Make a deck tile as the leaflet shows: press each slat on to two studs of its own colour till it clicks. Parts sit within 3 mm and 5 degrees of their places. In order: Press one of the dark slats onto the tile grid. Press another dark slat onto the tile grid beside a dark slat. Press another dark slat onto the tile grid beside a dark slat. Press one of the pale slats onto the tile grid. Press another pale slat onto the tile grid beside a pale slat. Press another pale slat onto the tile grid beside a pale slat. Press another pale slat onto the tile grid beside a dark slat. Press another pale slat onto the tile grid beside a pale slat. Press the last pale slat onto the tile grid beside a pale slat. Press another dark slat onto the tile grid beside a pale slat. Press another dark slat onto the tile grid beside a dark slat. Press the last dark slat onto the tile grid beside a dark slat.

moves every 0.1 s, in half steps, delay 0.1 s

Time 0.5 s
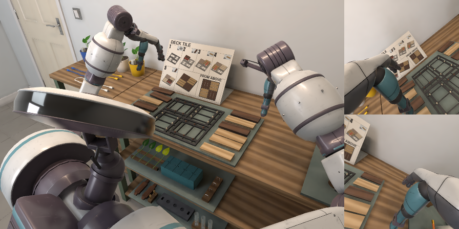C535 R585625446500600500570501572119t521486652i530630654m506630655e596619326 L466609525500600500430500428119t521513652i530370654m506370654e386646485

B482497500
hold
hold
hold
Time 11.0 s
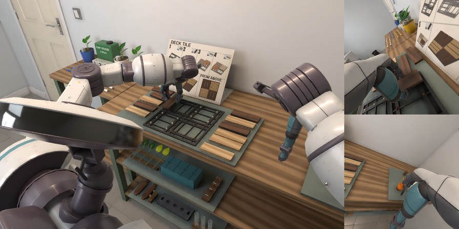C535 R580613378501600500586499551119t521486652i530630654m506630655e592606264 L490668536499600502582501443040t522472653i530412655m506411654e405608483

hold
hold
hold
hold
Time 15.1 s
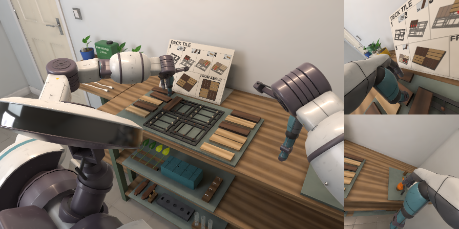C535 R580613378501600500586499551119t521486652i530630654m506630655e592606264 L483663556501599514522513403051t521478654i530406655m506407654e381601481

L486500536506540498500
L486498536508540498500
L486502534508538499500
L486502534506538500500
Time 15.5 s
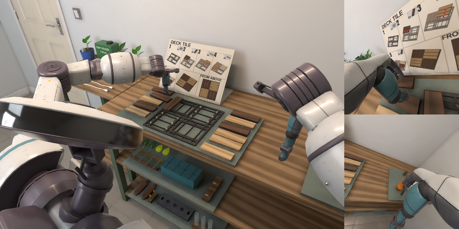C535 R580613378501600500586499551119t521486652i530630654m506630655e592606264 L481663563505598517494518402051t521478654i530406655m506407654e372603479

L486500536506538498500
L486500536506540498500
Re502500499 L484504535506540498500e472508492
L486506534506536498500e479506494
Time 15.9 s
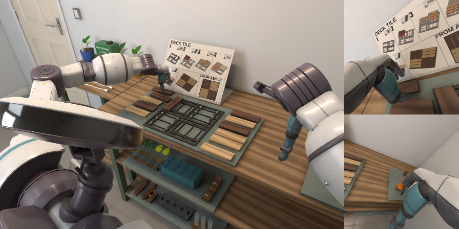C535 R580613378501600500586499551119t521486652i530630654m506630655e592606264 L478663570509598520468522408051t521478654i530406655m506407654e365606477

L488506529506530498500e485506494
L490506522506524498500
L494506513504514499500
L498504507502506499500
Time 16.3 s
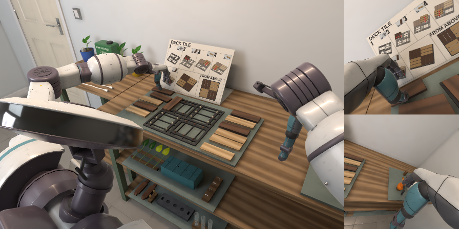C535 R580612378501600500586499551119t521486652i530630654m506630655e592605264 L476664576513597521450525417051t521478654i530406655m506407654e362606477

L501502502
hold
L500502500
hold
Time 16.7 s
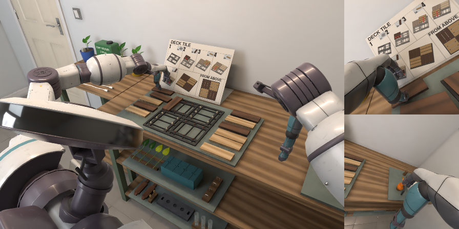C535 R580613378501600500586499551119t521486652i530630654m506630655e592605264 L476665577514597522446526420051t521478654i530406655m506407654e362607476

hold
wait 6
L498500488496504501500
L496500474495508504500
L493500452490512508500
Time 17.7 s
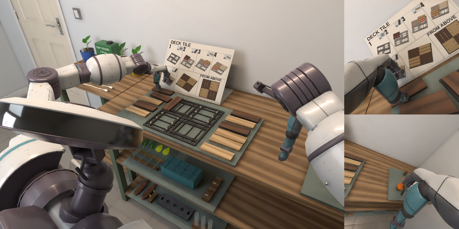C535 R580613378501600500586499551119t521486652i530630654m506630655e592605264 L476665575514597520444524421051t521478654i530406655m506407654e362607476

L491502434487516511500
L490504432485516511500
L492506442486514509500e485492492
L495504464489508506500e492490496
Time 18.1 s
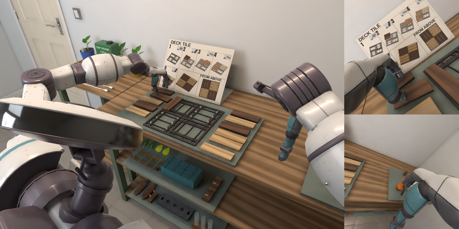C535 R580613378501600500586499551119t521486652i530630654m506630655e592605264 L474666562509599511435514425051t521478654i530406655m506407654e357607475

L497504484e497496499
Le500500500
hold
hold
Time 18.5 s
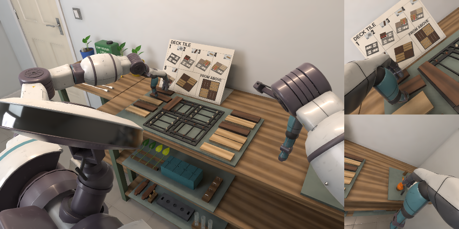C535 R580613378501600500586499551119t521486652i530630654m506630655e592606264 L473667559507599508433510426051t521478654i530406655m506407654e355606474

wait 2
L500508500
L500518500
L500520500
L499514498502500499500
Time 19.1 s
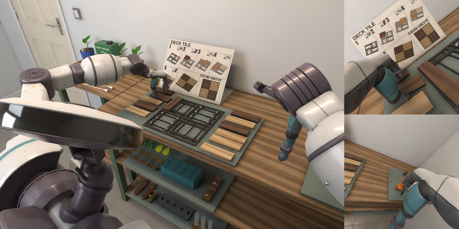C535 R580613378501600500586499551119t521486652i530630654m506630655e592605264 L473668559507599507433510426051t521478654i530406655m506407654e356607474

L493508492504500499500
L487506487502500499500
L492510494490500508500t500501500
L502512506480500517500
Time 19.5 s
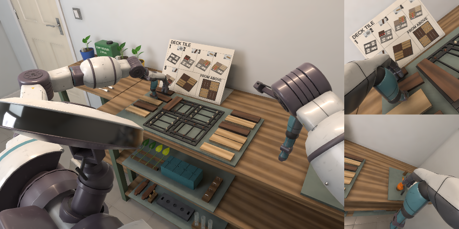C535 R580613378501600500586499551119t521486652i530630654m506630655e592605264 L472670558508599509433512427049t521476653i530406655m506407654e354608473

L512510511482502516500
L514500510487500513500
L509496510492500509500
L507498508496500506500m500497501
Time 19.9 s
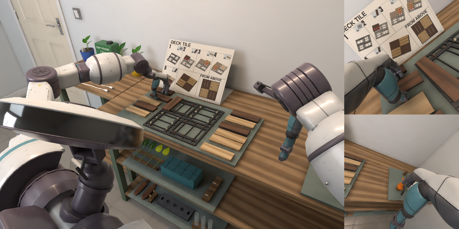C535 R581613378501600500586499551119t521486652i530630654m506630655e592605264 L473672558498600497433496426049t521477654i530407655m506409654e362606476

L499504503501500497500m500497501
L494508494508500491500
L491512492510500491500m500497501
L492516494508500493500
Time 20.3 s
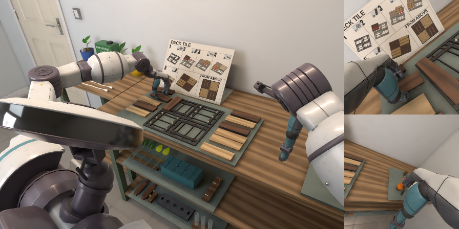C535 R580613378500600500586499551119t521486652i530630654m506630655e592606264 L473672559498600498433497426050t521477654i530407655m506407654e362606476

L497512497
hold
hold
hold
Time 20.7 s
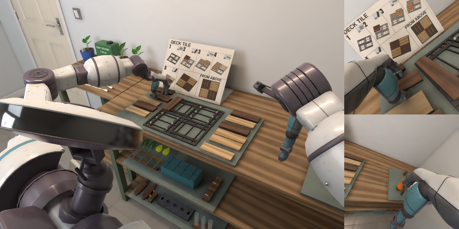C535 R580612378501600500586499551119t521486652i530630654m506630655e592605264 L472673558501600502432503426050t521477654i530407655m506407654e359607475

Lt500497500i500503500m500500501
Lt500494500i500506500m500505500
Li500506500
Lt500495500i500501500m500506500
Lt500494500m500505500
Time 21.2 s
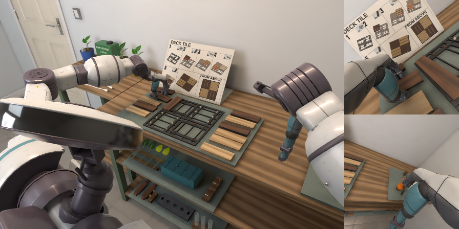C535 R580613378501600500586499551119t521486652i530630654m506630655e592605264 L472673558501600502432502426043t521475654i530411655m506411655e359607475

Lt500497499i500503499m500500499
Lt500492498i500506499m500501499
Lt501488497i500509498m500503498
L500502500t501486497m500504499e499492496
L500492500t501487498
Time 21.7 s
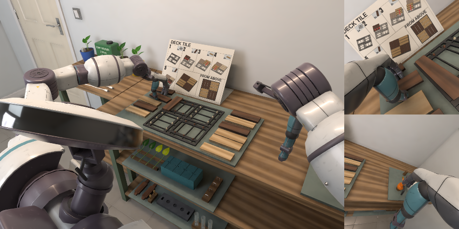C535 R580613378501600500586499551119t521486652i530630654m506630655e592605264 L472673558501600501432502426041t521474653i530413654m506412654e359607475

L501478502
L501458502
L502446499502498499500i500508499
L504454494502492499500
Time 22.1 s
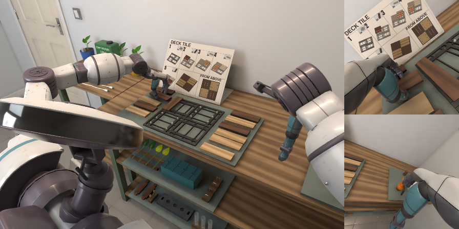C535 R580613378501600500586499551119t521486652i530630654m506630655e592606264 L472669558501600501432502426040t521473653i530413654m506412654e359606475

L509474489502484499500
L515490482503476501500
L520498479503468501500e516482503
L524500477504462501500
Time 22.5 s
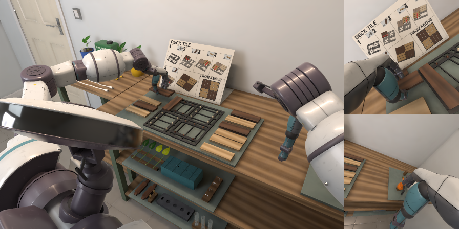C535 R580613378501600500586499551119t521486652i530630654m506630655e592605264 L474663557502600503439503421040t521473653i530413655m506412654e359604475

L525500475507460502500
L525500473507460502500
L525500475505460503500
L524500476505460503500e545482510
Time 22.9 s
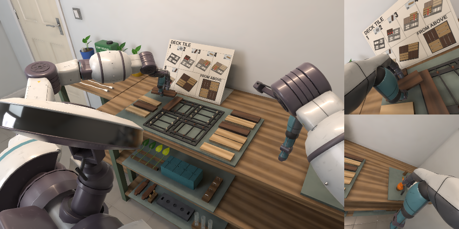C535 R580613378501600500586499551119t521486652i530630654m506630655e592606264 L479663551500600507465506406040t521473653i530413655m506412654e364601476

L525500475505460503500e552480511
L525500473505458503500e558480511
L525500475505458503500e564482511
L525498475505460503500e566486510
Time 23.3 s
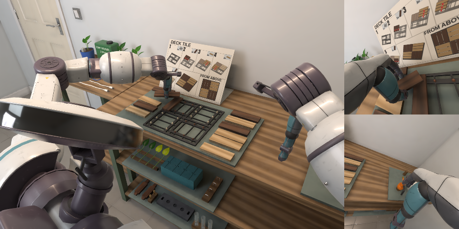C535 R580613378501600500586499551119t521486652i530630654m506630655e592606264 L484663546497600509494509401040t521473653i530413655m506412654e374597478

L525500475505460503500e570486509
L525502475505460503500e571484506
L525500475505460503500
L525502473505460503500
